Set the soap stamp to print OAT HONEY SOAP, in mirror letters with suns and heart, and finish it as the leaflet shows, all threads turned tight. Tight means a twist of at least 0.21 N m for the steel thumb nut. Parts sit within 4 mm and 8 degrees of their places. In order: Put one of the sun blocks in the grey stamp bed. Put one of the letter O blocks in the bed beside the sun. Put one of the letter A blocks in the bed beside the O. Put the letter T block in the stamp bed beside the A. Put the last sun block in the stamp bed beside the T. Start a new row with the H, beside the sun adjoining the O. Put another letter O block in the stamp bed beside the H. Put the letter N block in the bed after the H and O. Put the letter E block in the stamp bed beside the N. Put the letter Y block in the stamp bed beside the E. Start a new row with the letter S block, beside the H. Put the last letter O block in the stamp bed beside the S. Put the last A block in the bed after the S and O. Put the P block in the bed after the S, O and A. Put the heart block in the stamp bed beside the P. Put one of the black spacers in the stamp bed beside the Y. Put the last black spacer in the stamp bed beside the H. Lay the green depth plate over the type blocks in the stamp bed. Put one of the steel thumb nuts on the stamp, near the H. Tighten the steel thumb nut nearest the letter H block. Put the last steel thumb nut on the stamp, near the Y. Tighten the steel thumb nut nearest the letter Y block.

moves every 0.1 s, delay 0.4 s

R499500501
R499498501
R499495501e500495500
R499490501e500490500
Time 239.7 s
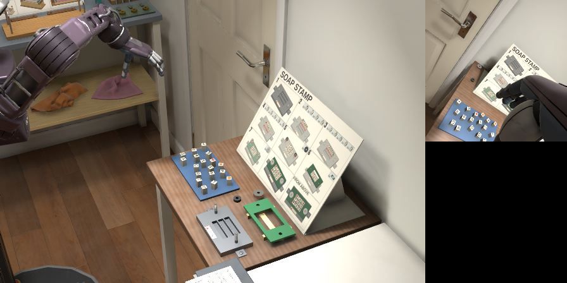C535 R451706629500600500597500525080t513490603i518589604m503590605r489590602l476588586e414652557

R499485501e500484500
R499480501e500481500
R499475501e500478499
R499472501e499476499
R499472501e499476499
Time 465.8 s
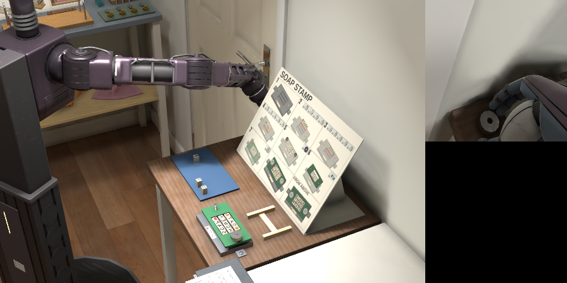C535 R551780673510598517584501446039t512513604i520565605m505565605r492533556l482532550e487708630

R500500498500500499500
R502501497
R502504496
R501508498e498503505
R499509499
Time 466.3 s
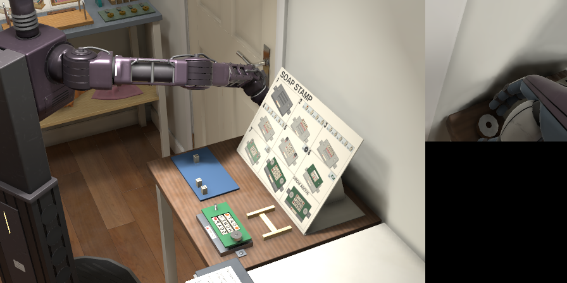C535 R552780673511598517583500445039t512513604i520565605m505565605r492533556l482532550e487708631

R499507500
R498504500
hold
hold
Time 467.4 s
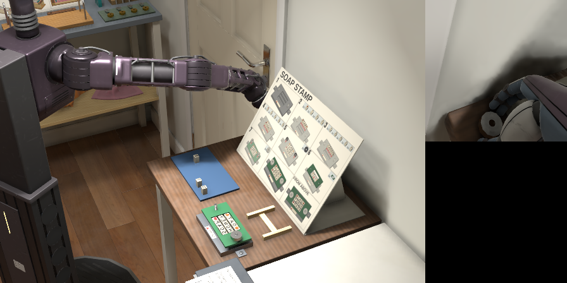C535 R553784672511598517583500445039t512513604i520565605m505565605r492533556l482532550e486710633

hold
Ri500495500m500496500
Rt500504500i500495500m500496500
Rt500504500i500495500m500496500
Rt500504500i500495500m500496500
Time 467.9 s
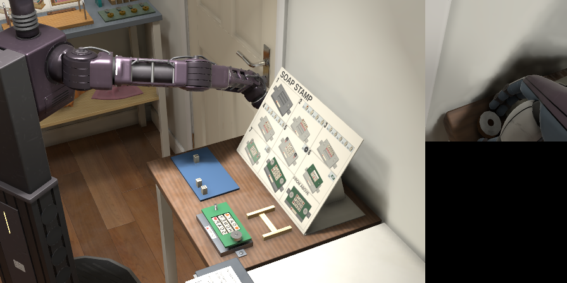C535 R553784672511598517583500445037t512514604i520564605m505564605r492533556l482532550e487710632

Rt500499500i500500499m500496500
Rt500499500m500496501
Rt500502500i500499500m501500500
Rt501510498i499495500m500498499r500500499l500500499
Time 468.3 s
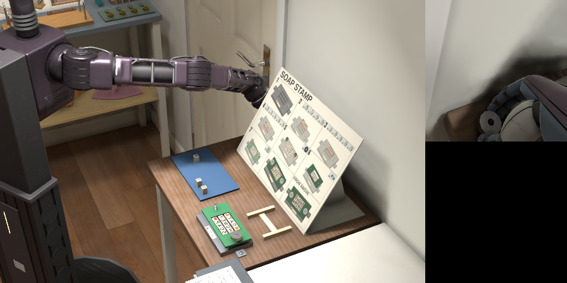C535 R553784672511598517583500445027t512519605i520558605m505559605r492533556l482532550e487710632

Rt501517496i499492499m500496498r500500497l501500498
Rt502520494i499490497m499492496
Rm500492497l501500498
Ri499490497r500500498l501500498
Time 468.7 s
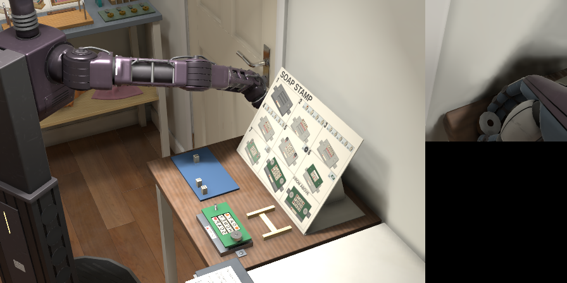C535 R553784671511598517583500445026t512518605i520558605m505556606r492533556l482532550e487710632

R498497500500499500500r500500498
R495491500499497500500r500500498l500500498
R491486501498492501500
R485487501494482503500m499492497r500500498l500500498
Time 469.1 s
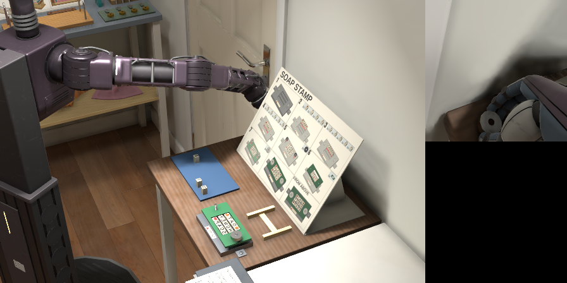C535 R553784672511598517583500445022t512521604i520557605m505556605r492533553l483532548e487710632

R481491500489473504500
R477494498486468504500
R475496497485466503500r500501498l500501499
R472496495484466502500e502486479
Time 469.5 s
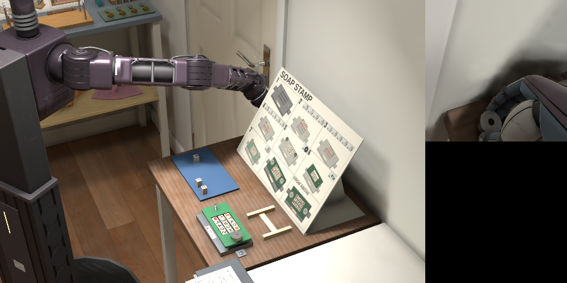C535 R551781672510598516586500449022t512521604i521556605m506556605r492533551l483533546e487708629

R471496493485467500500
R469496491490466499500
R468496488494465499500
R467495486498464500500i498490497r499501499l500501499
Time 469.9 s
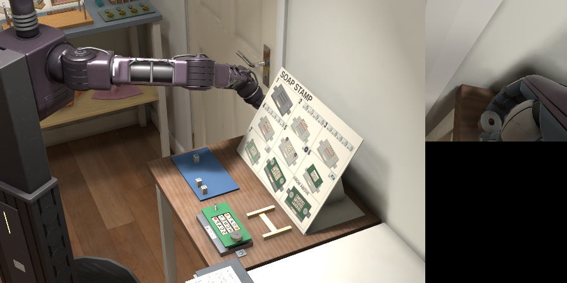C535 R543779671501600501599499488022t512522604i521556605m505556605r492533549l482533544e489703621

R467493485499464501500
R467492485500464501500
R465491483501465500500
R459489479501472501500
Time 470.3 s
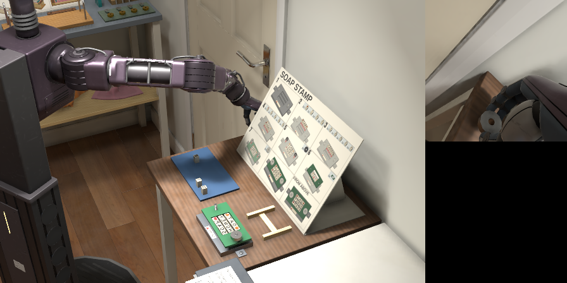C535 R533778668505599487596499529022t512522604i521556605m505556605r492534548l482533544e489699609

R455488472501481502500
R460488461503490505500i498489497r500501499l500501500
R468490450505497508500
R478492443505500511500
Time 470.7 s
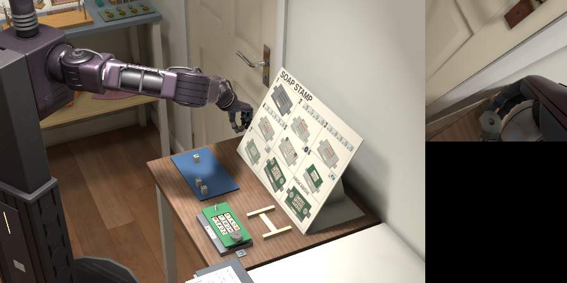C535 R518775662512599490566500575022t512522604i521556605m505556605r491535547l482534543e485699591

R485493439505500512500e454493450
R493493439506500511500e457486459
R501493437506501511500e459487466
R508493437505501510500e463496474
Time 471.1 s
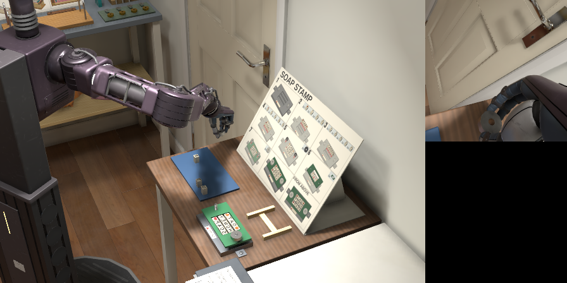C535 R502770648509600496551499586022t512522604i520557605m505556605r491536547l482535543e473700570

R512494438505499509500e467510480
R512495438504498507500e471520485
R510496440503497506500e478519490
R505499442502497504500
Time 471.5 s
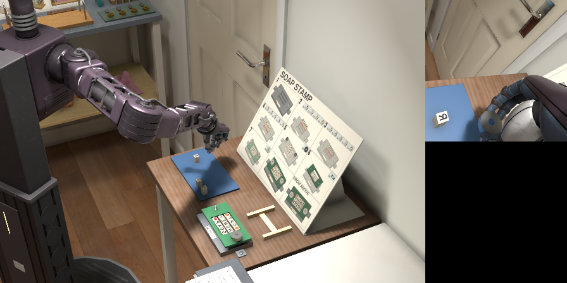C535 R497768624494600503551500586022t512522604i520557605m505556605r491536547l482535543e455696553

R500500445501497502500
R497501451499497500500
R496503457499497500500
R497504465499497500500
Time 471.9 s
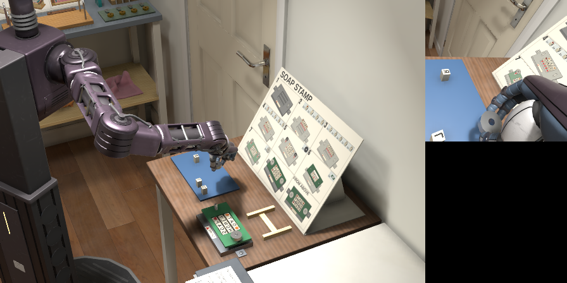C535 R501766599484598510550500587022t512522604i520556605m505556605r491536547l482535543e442702546

R498506471
R500508480
R500509488
R500506496
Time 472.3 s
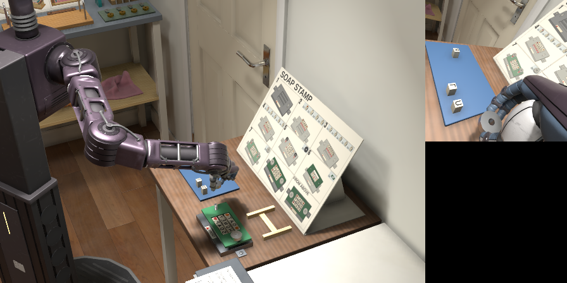C535 R500766579482598510546499589022t512522604i520556605m505556605r491536547l482535543e437705545

hold
hold
hold
R500499501
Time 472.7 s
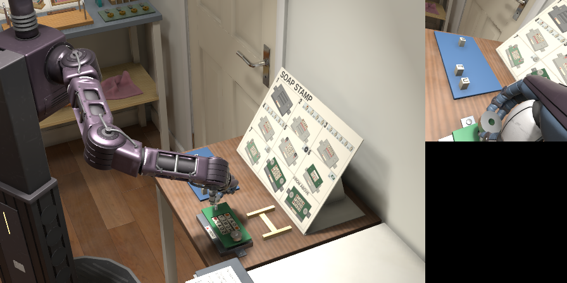C535 R499770569482598510544499590022t512522604i520556605m505556605r491536547l482535543e436708545

hold
R500501502
R501503504500500499500
R501504504
hold
R500501501
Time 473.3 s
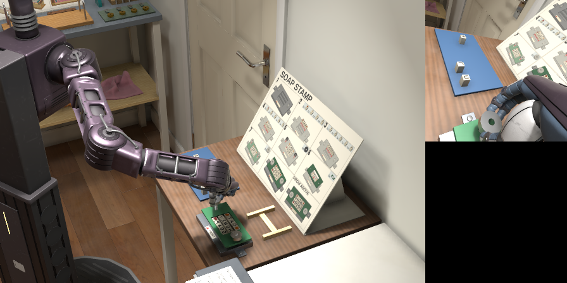C535 R500770569482598509544500590022t512522604i520556605m505556605r491536547l482535543e436708545

R499501501
R499501502
R499501502
R500501501
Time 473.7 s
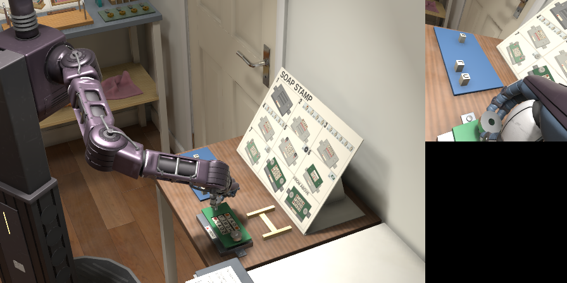C535 R500772570482598509544499590022t512522604i520556605m505556605r491536547l482535543e437709545

R500502501
R500503501
R499504502
R499504502
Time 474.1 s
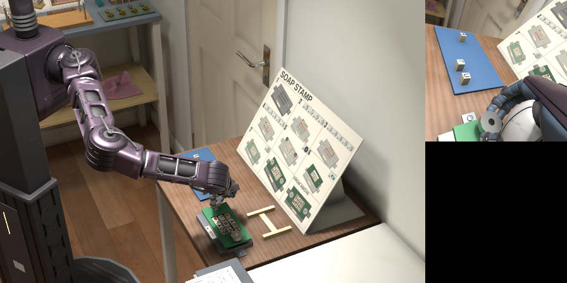C535 R500772570483598509544499590022t512522604i520556605m505556605r491536547l482535543e437709545

R499504501
R500503501
hold
Rt502517496i498488497m501492497
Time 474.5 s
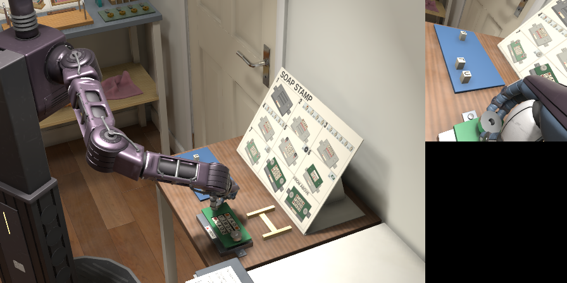C535 R500774570482598510544499590022t513522604i520557605m505556605r491536547l482535543e437710545

hold
hold
Rt501511497i498493498m500495498
Rt500502500i500499500m499499500
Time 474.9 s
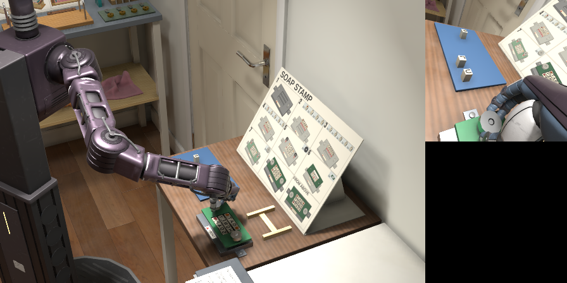C535 R500775570483598510544499590022t513521604i520557605m505556605r491536547l482535543e437711546

Rt500498500i500502500m499502500
Rt500497500i500504500m499504500
Rt500493500i500508500m500508500r500499501l500499501
Rt500481499i500521499m500520500r500498503l500500502
Ri500517499r500499505l500499503
Rt500488500m500512500l501498505
Rt500496500i499502500r500500502
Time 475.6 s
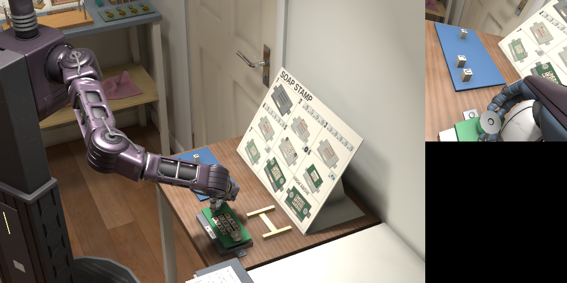C535 R500775570483598510544499590028t513519605i520560606m505559605r491536547l482535543e437711546

Rr500501503l500500502
R500500502l500500501
R500500505499500497500r500500502l500500501
R501500508497500495500
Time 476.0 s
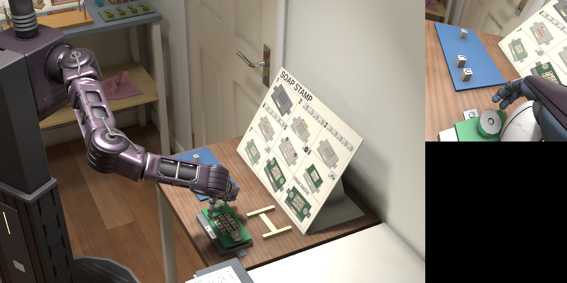C535 R500775569483598509544499590064t513501605i520578605m505578605r491534551l482533547e437711546

R501500510496500493500r500499501
R502501511495500491500l501500501
R503501512494500489500r500500501
R502501514495500490500r500500501
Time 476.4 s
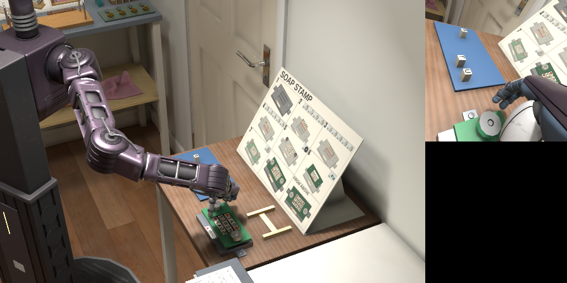C535 R500775570485598509544499590064t513501605i520578605m505578605r491535554l482533549e437711546

R497500513
R495500512
R496500513t501505501
R499499514t502507501
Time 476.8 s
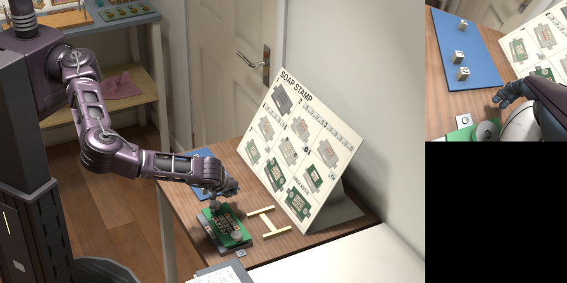C535 R502776574497600501544500590064t513501604i520578605m505578605r492534555l482533550e434710544

R503499514t502509501
R508499513t500511501
R511500509500499499500t497512501
R513500504t493511501
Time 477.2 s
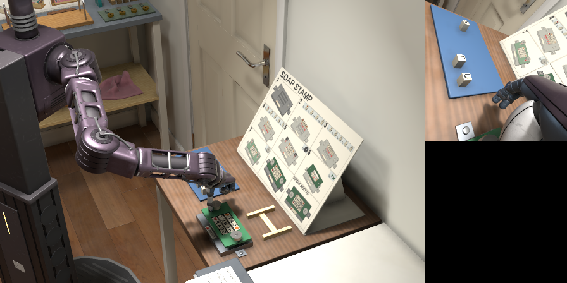C535 R500776578500600500545500590070t512494604i520578605m505578605r492534555l482533550e432709544

R513500499t490508500
R511500495t488503500
R507500491t488498499
R503500489t491494499
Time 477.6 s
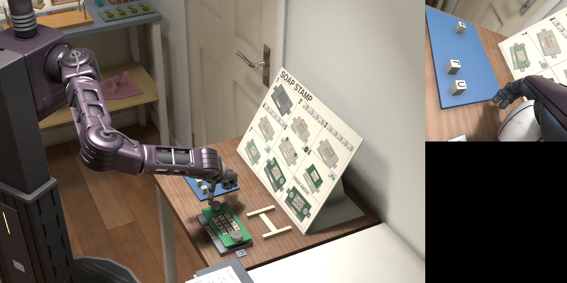C535 R503776582500600500544500590063t522502604i520578605m505578605r492534555l482533550e435709544

R499500489t494491499
R495500490t498489500
R491500492t501489500
R489499496t503492500
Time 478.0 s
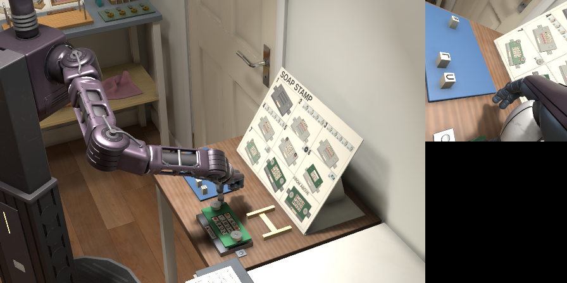C535 R507776580500600500544500590053t510512604i520578605m505578605r492534555l482533550e437710546

R488499500t506493500
R489499504t508495500
R490499508t509498500
R493500511t509501501
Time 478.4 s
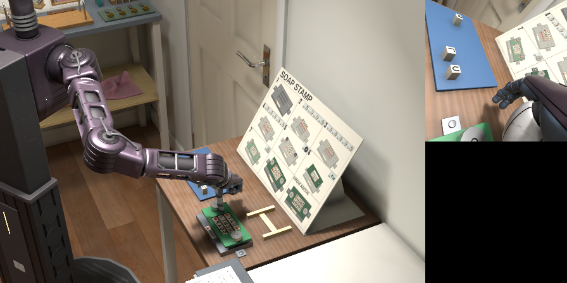C535 R505776576501600500544500590062t505502604i520578605m505578605r492534555l482533550e435710545

R497500513t509504501
R501499514t507506501
R506499513t504508501
R509499510t500509501
